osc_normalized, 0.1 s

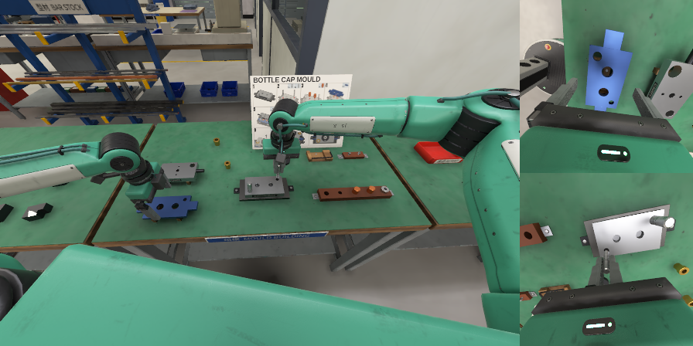R 539 20 89, 0 -1 -100, -23 97 -1, 11. L 361 375 69, 0 0 -100, 98 22 0, 107. Camera 131 16 550, 63 11 -77, 17 -98 0

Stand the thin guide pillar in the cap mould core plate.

[-0.001, -0.002, -0.024, 0.000, 0.000, 0.000, 1.00, 0.000, 0.000, 0.000, 0.000, 0.000, 0.000, -0.95]
